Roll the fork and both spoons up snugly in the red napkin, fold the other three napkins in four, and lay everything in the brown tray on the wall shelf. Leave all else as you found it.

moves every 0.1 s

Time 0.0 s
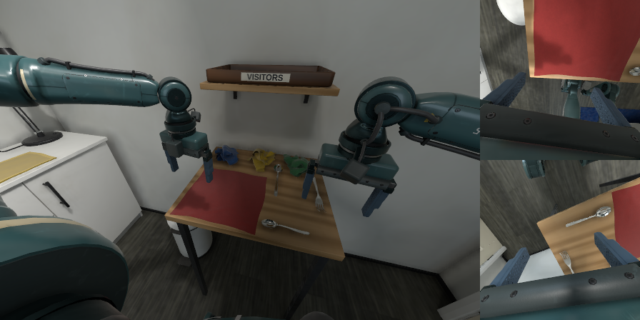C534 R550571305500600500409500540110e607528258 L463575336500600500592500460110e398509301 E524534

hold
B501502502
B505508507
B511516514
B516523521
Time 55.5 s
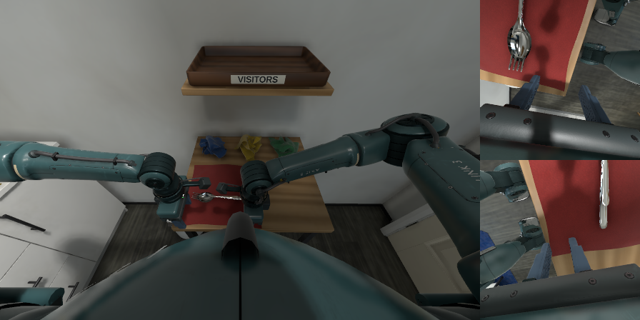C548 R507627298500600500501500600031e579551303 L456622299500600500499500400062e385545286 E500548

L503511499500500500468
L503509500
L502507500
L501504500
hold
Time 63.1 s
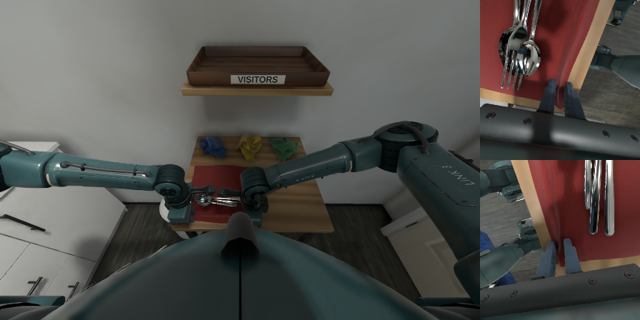C548 R507634299500600499501501600014e578555303 L457634301500600500499500400015e388551288 E500548

R501502503501501500495 L500501503499500500495
R501502504 L500501504
R501501504500500500497 L500501504500500500497
R500501504 L500500504
R500502503500500500497 L500500503500500500497
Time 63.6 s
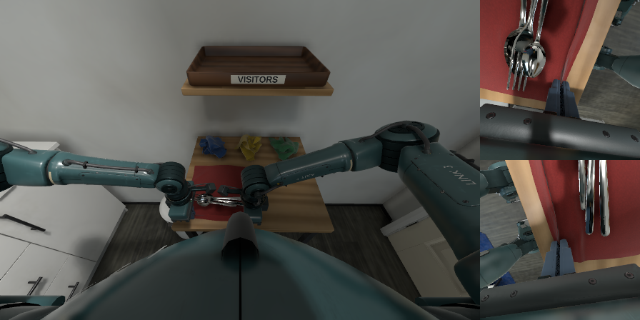C548 R507634300500600500501500600002e578555303 L457634303500600500499500400003e389551288 E500548

R500501502
hold
R501501501500500500504
hold
L500501500500500500504
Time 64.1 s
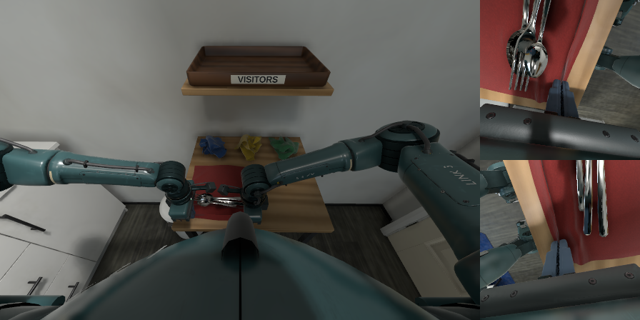C548 R507634301500600500501500600002e578555303 L457634303500600500499500400002e389551288 E500548

hold
hold
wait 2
R501498501 L500497500
R501494502 L500494501
R500491503 L500492502
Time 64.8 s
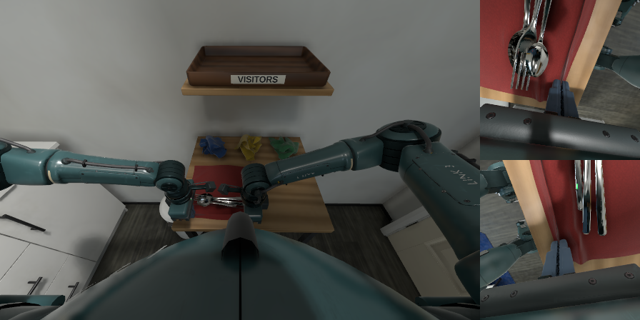C548 R507633301500600500501500600002e578554303 L457633303500600500499500400002e388550288 E500548

R500490504 L500491503
R500490505 L500490503
R500490505 L500491504e499492501
R500491506 L500492505
R500491507 L500492506
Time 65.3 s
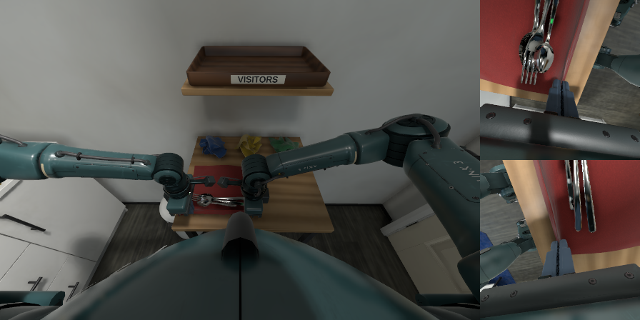C548 R507627303500600500501500600002e579551303 L457628305500600500499500400002e388547289 E500548

R500492508 L500492508
R500493510 L500493509
R500495511 L500494509
R500496511 L500496510
R500498512 L500498511
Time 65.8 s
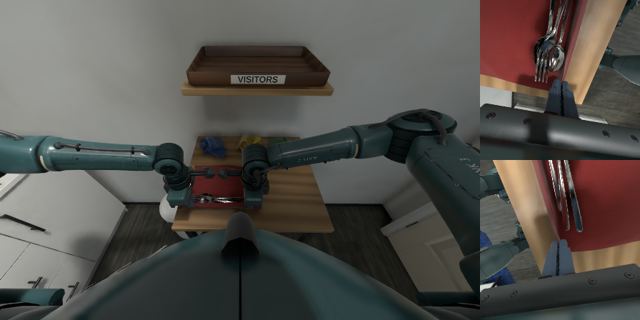C548 R507624308500600500501500600002e579549304 L457625310500600499499499400002e389545289 E500548

R500500513 L500500512
R500502514 L500500513
R500503514 L500500512
R500502512 L500500511
R500502509 L500500509
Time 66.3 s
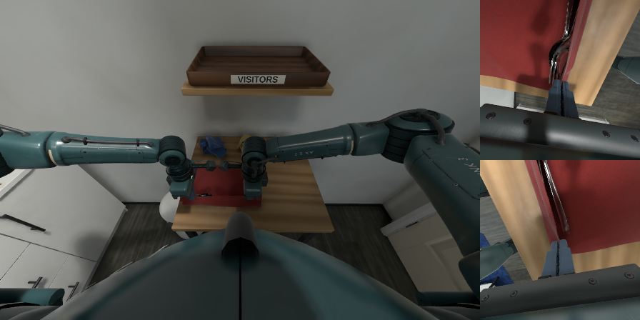C548 R507625315500600500501500600002e579549304 L458625316500600499499499400002e390545291 E500548

R500501505
L500500501501500500500
hold
hold
R501501502498500499500 L499501502497500500500
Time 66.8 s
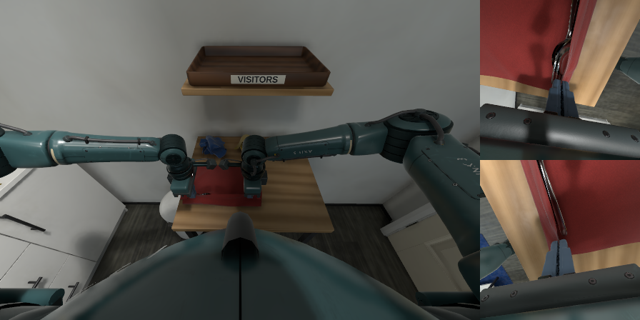C548 R507625316499600500501500600002e578549304 L458625317500600500499500400002e391545291 E500548

R500501503495500499500 L500501504494500500500
R500502504493500500500 L500501505493500500500
R501502505492500500500 L500501505492500500500
R501502505491500500500 L500501506492500500500
R500502505491500500500 L500501506491500500500e509499507
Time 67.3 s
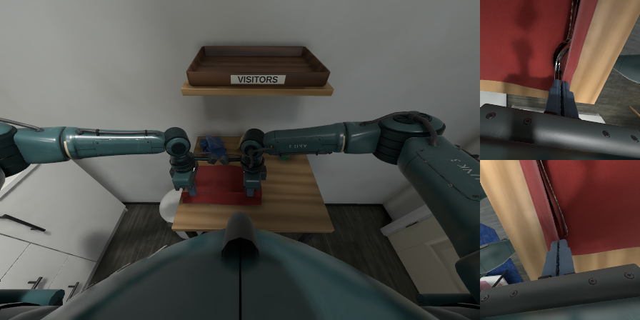C548 R508626319500599487501513599002e576551304 L458625319500599487499487401002e394546293 E500548

R500503504491500500500 L499501506491500500500
R500502504491500500500 L499501505491500500500
R500503504490500500500 L500502505490500500500
R500503504490500500500 L500502504490500500500
R501504503489500500500 L500502504489500500500
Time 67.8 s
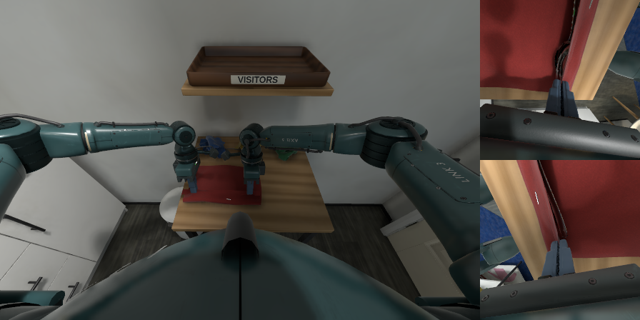C548 R508627321499595470501530595002e572555305 L458626322500595470499470405002e399548297 E500548

R501504503489500499500 L500502504489500500500
R501505503489500499500 L500503504489500500500
R500505503490500500500 L500503503490501501500
R500504502492500500500 L500503503492501501500
R501503501494500500500 L500502502494500500500
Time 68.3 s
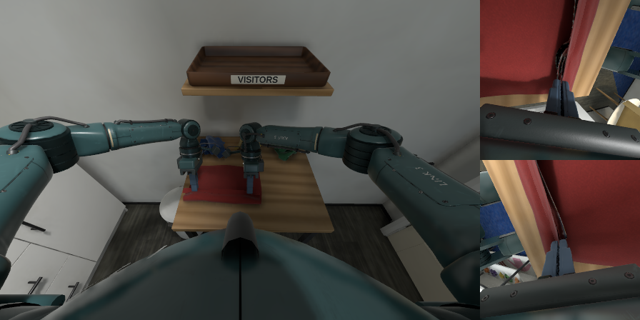C548 R508629322499588453501547588002e565559305 L458627324499588453498453412002e407552301 E500548

R500501501496500500500
hold
hold
hold
R500500501500500500510 L499500502500500500510
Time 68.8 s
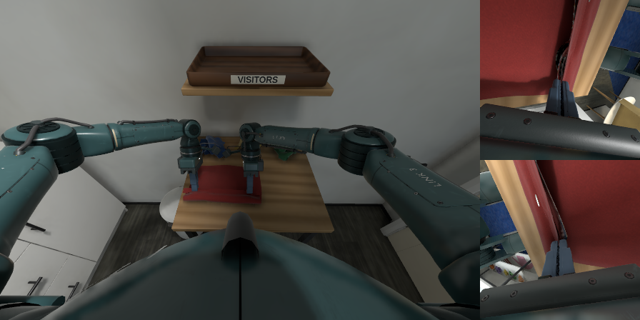C548 R508629323499586450501550586002e563560305 L458627324500587450499450413002e408553301 E500548

R501499503500500500513 L499500503500500500513
R500499504 L500499504
R500498504500500500507 L501499504500500500510
R499499503 L500499504
R500499503 L500499502
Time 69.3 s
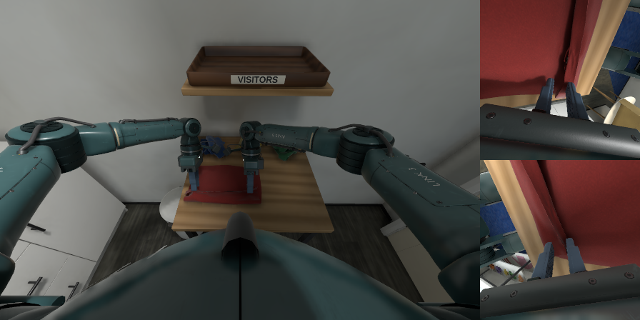C548 R508629325499586450501550586022e562559305 L458627326500587450499450413022e409553301 E500548

hold
hold
L500500501
hold
L500500500
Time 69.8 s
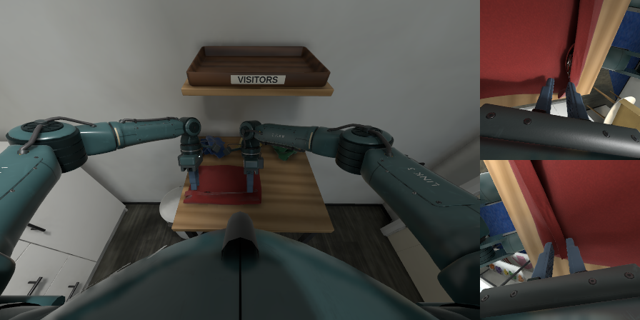C548 R508629325499586450501550586022e562559305 L458627326500587450499450413022e409553302 E500548

hold
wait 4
R500500500505500500503 L498499498504500500503
R501500500510500500504 L496499495509500500504
R502499500513500499500 L494498493513500500500e476486490
R502499499514500499500 L494498492514500500500
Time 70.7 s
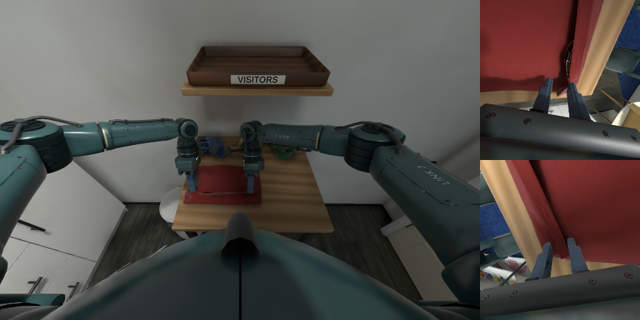C548 R508629325500592460501540592026e567557305 L456626324500592460499460408026e403550299 E500548

R501499499515500500500e517487500 L493497493514500500500
R501499500515500501504 L493498493514500500504
R502500500513500501500 L494498493513500500500
R502500499511500500500 L495499495512500500500
R502501499510500500500 L495501497510500500500
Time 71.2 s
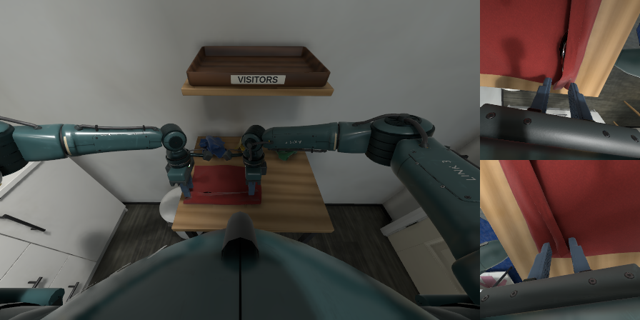C548 R509629324500599484501516599030e574552305 L453625321500599484498484401030e392545292 E500548

R502503500509500500500 L495505497509500500500
R502506499508500500500 L495508498508500500500
R502507499507500500500 L496510498507500500500
R501506499506500500500 L497509499505500500500
R501505500504500500500 L498507500504500500500
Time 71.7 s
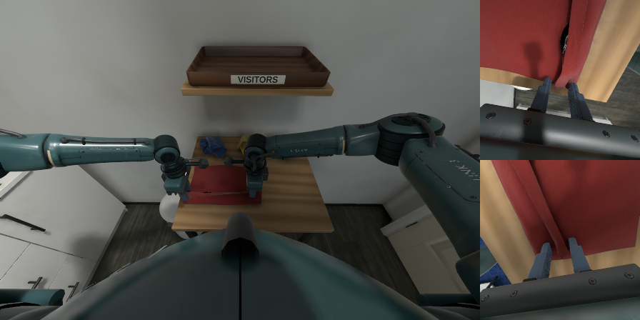C548 R510631324500600498502502600030e577551304 L451629320500600498498498400030e388546289 E500548

R500504501 L499504502
R500502504 L500503504
R500501508 L500502508
R500501510 L500501511
R500501511 L500501512
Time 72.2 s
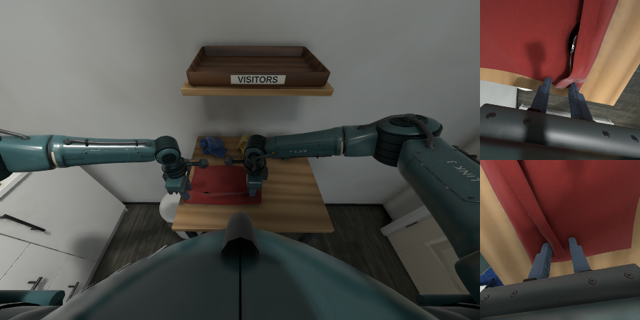C548 R510632327500600500502500600030e577552304 L450631323500600500498500400030e389547289 E500548

R500500511 L500501512
R500500510 L500501511
R500501509 L500501511
R501501509 L501502511
R500500509 L501502511
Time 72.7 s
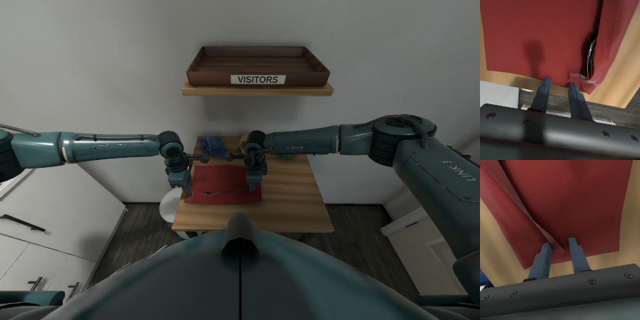C548 R510633332500600500502500600030e575552304 L451631329500600500498500400030e391548291 E500548

R500500509 L501502511
R500500510 L501501512
R499498511501500500500 L503498515501500500500e507496506
R499495513502500500500 L505495517502500500500
R498491515503500500500 L506493518503500500500
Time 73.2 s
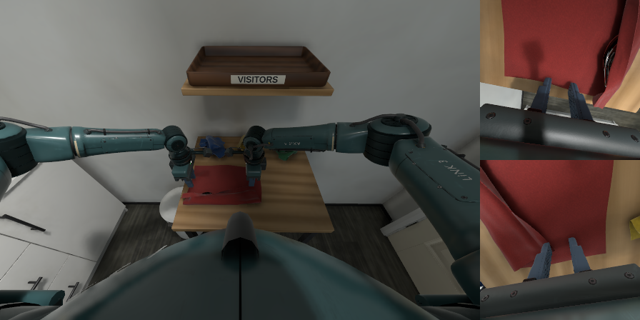C548 R510632337500600501501499600030e573552305 L452631336500600501498501400030e395547294 E500548

R497489516504500500497 L507492519503500500500
R496490515504500500497 L507492520504500500500
R497493515503500500500 L507494519504500500500
R498497514501500499500 L506497518501500500500
R498500514498500499500 L505500517498500500500
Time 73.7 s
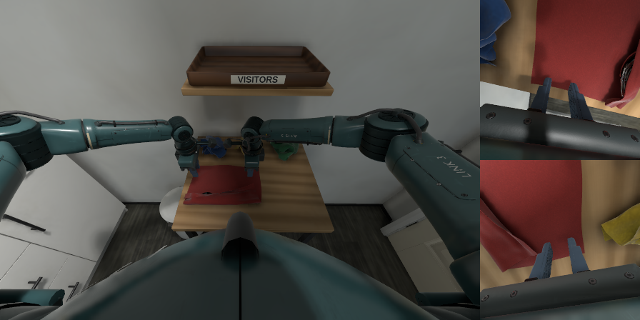C548 R509628346500600506501494600027e570550306 L456627346500600506498506400030e400547298 E500548

R498501513497500500500 L504502516497500500500
R499501512496500500500 L504502515497500500500
R499502509497500500500 L503501513497500500500
R499502507498500500500 L502501510
R500501504 L501501506499500500500
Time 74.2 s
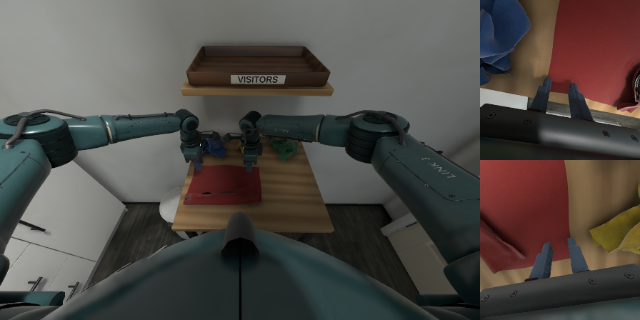C548 R508628351500600500501500600027e564552306 L457628353500600500498500400030e408549301 E500548

hold
hold
hold
R500503500 L500503500
R500507499 L500507500
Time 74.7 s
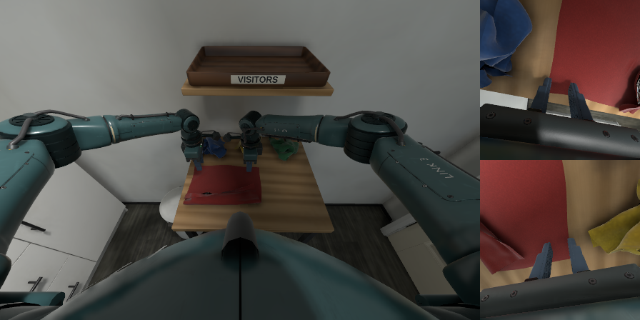C548 R508629352500600500501500600027e564552307 L458629354500600500498500400030e408549302 E500548

R500509499 L501509500
R500509499 L501509500
R500508499 L501508499
R500507499 L500507500
R500505500 L500506500
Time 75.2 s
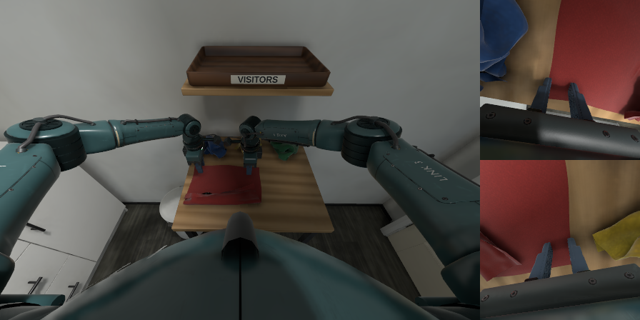C548 R508633351500600500501500600027e563555306 L458633354500600500498500400030e409552302 E500548

R499504500 L500505500
R500503500 L500503500
R500503500 L500502500500500500497
hold
hold
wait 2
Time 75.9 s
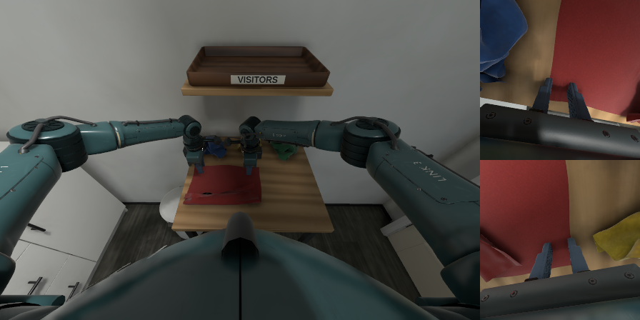C548 R508633351500600500501500600027e563555306 L458634354500600500498500400027e410552302 E500548

R500503500500500500497 L500502499500500500497
L500502499500500500509
R500503499500500500497
R500503499500500500490
R500503499500500500497 L500502499499500500496
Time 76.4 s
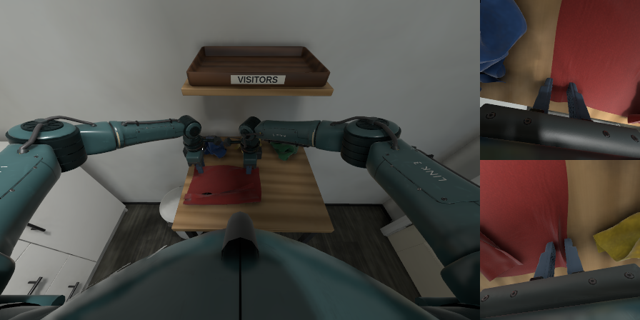C548 R508633351500600500501500600014e563555306 L458634354500600501498501400026e410552302 E500548

R501503500500500500506
R501503499 L500502498499500500495
R501502498499500500497 L500502498500500500496e499496500
R500502498499500500495 L499502498500500500495
R500502498500500500497 L499502498499499500496
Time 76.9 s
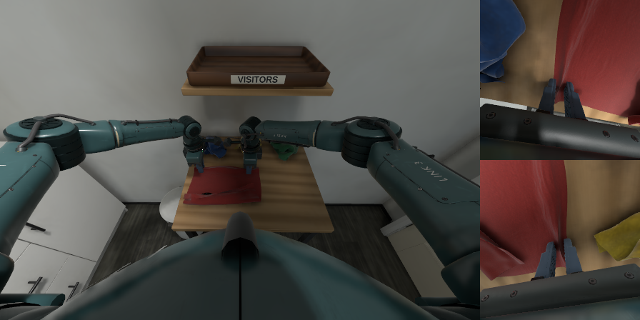C548 R508633351500600500501500600015e563555306 L458634353500600501498501400016e409551302 E500548

R500502498500500500495 L499502497499499500495
R501502498 L500502497
R501502498500500500497 L500502497500500500497
R500502497 L500502497
R500502498500500500497 L499501497499500500497
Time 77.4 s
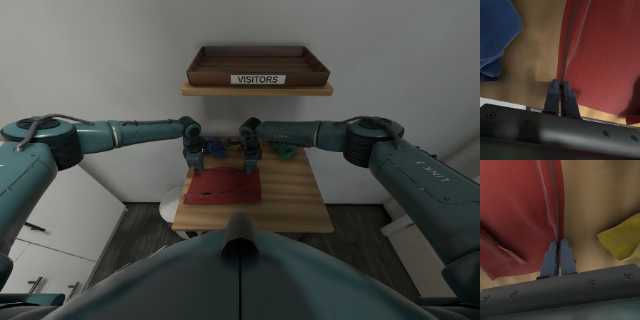C548 R508633350500600501501499600005e564555306 L458634352500600501499501400006e409551302 E500548

R501502498
hold
L500501499
hold
R500502499499500499504 L500501499500500500504
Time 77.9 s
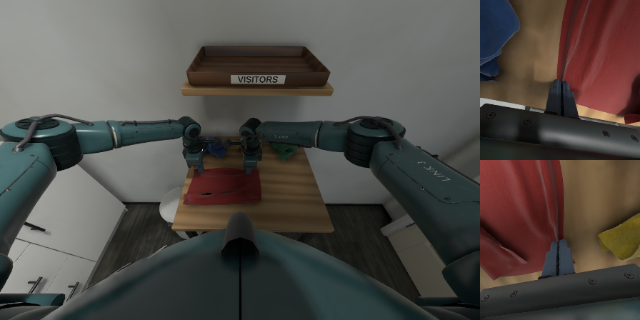C548 R508633349500600501501499600002e564555306 L458634351500600500499500400002e409551302 E500548

hold
hold
hold
hold
R501497498502500500500 L499497498502500500500
R501492495504500500500 L500491496504500500500
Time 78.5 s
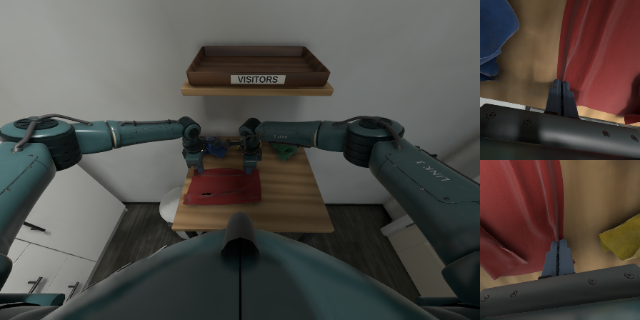C548 R508633349500600501501499600002e565554306 L458634351500600501499501400002e408551301 E500548

R500487494506501500500 L500486494506500500500
R500485493507500500500 L500484493507500500500
R500484493507500500500 L500484492507500500500
R500485491506500500500e511484500 L500484491506500500500
R500485489506500500500e509486500 L500484489506500500500
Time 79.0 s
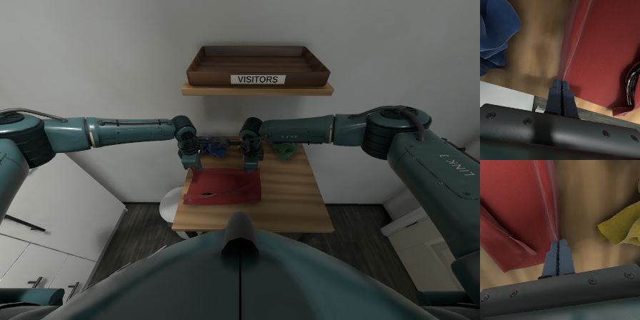C548 R508626345500599513501487599002e571548306 L458625347500599513499513401002e400545298 E500548

R500485488507500500500e510489499 L500484487507500500500
R500485486507500500500e512488498 L501484485507500500500
R500485484506500500500 L500484483506500500500
R499486483506500500500 L500485482506500500500
R499488483506500500500 L500487481505500500500
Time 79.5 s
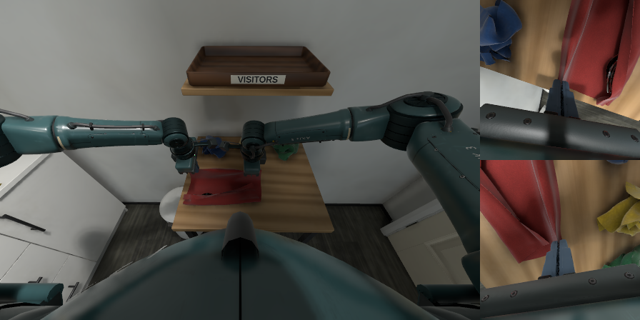C548 R508618337500597525501475597002e576542305 L458617339500597525499525403002e393541293 E500548

R500490482505500500500 L500490480504500500500
R500492481504500500500 L500491480504500500500
R500493479503500500500 L500492478503500500500
R500493478503500500500 L500493477503500500500e492496493
R500495478503500500500 L500495478e493496494
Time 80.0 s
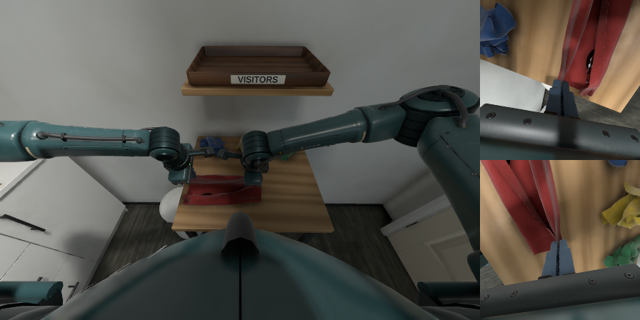C548 R508613326500595532501468595002e579539305 L458612328501595532499532405002e388539289 E500548

R500497478502500500500 L500497478502500500500e495498495
R500501478502500500500 L500500478502500500500
R500504478502500500500 L499504478502500501500
R499507477 L500507478502500500500
R499508479501500500500 L500508479502500500500
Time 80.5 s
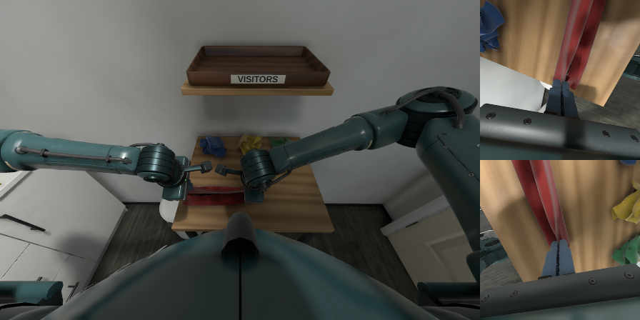C548 R508614315500593536501464593002e578540305 L457613317501593536499536407002e385540286 E500548

R499508482 L500507482
R500507486501500500500 L500506487
R500504492 L500504493
R500502497
L500500500
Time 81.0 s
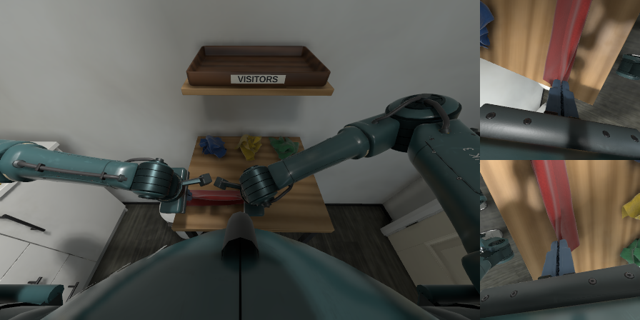C548 R507617309500593537501463593002e576543305 L457615311501593537499537407002e385542286 E500548

L500500500
L500500500501500500500
R500501499 L500501498500500500500
R500504496497500500500 L500505495497500500500
R500508492495500500500e500502500 L500508492495500500500
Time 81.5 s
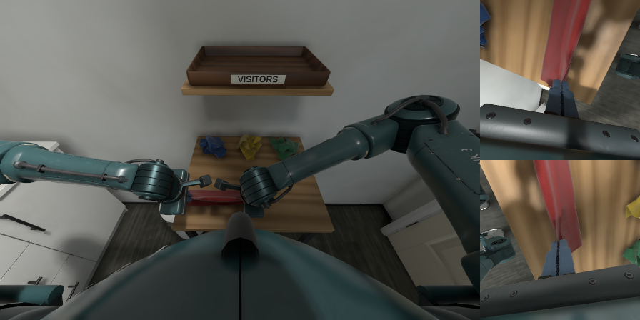C548 R507618308500594534501466594002e576543305 L457616309501594535499535406002e385543286 E500548

R500510490494500500500e499503500 L500509491493500500500
R500510489493500500500 L500510490493500500500
R500510490493500500500 L500510490493500500500
R500510492494500500500 L500510492494500500500
R500510493495500500500 L500510494495500500500
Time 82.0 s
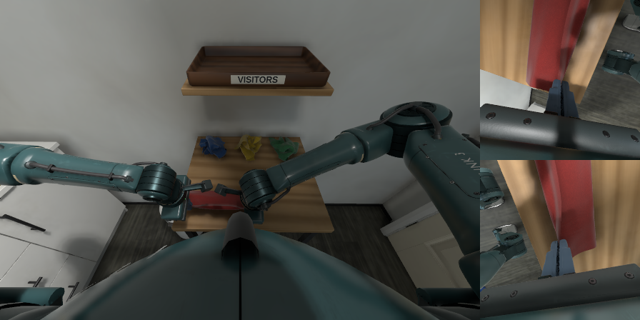C548 R507623303500597524501476597002e576546305 L457622305500597523499523403002e385545286 E500548

R500510494495500500500 L500510494495500500500
R500510495495500500500 L500510495495500500500
R500510495496500500500 L500509496496500500500
R500509496496500500500 L500509496496500500500
R500508496497500500500 L500508496497500500500
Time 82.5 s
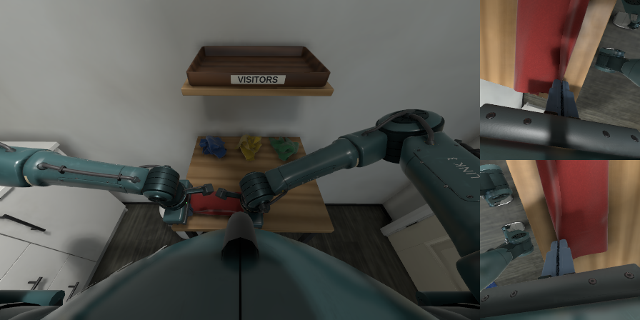C548 R507629300500599516501484599002e576550304 L457627302500599516499516401002e386547287 E500548

R500506497497500500500 L500507497498500500500
R500504498 L500504498498500500500
hold
hold
hold
hold
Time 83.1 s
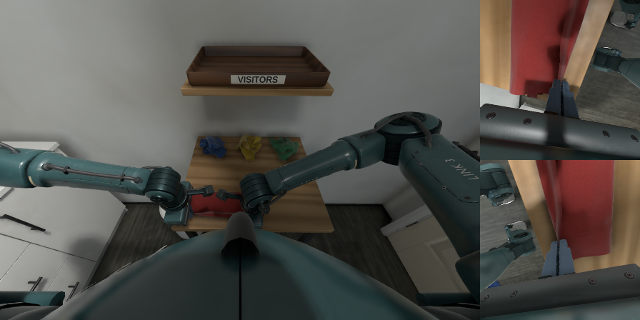C548 R507630299500599514501486599002e576551304 L457628302500599513499513401002e387548287 E500548

R500494502501500500500 L500494502501500500500
R500488504502500500500 L500488504502500500500
R500483506503500500500 L500483505503500500500e498488500
R500482507503500500500 L500482506504500500500
R500481508503500500500 L500481507504500500500
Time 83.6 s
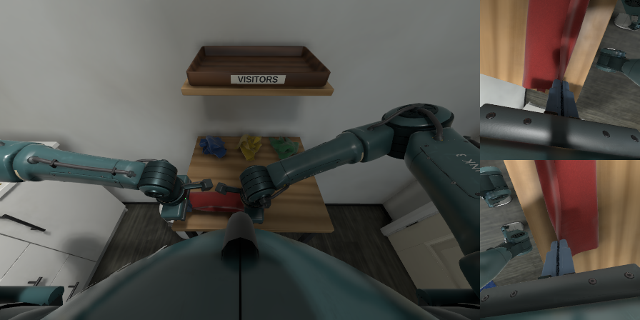C548 R507623302500598518501482598002e577547304 L457621304500598518499518402002e386544287 E500548

R500482509503500500500 L500482509503500500500
R500483513504500500500 L500484512503500500500
R500484518504500500500 L500485517504500500500
R500484523504500500500 L500485522504500500500
R501485527503500500500 L500486526503500500500
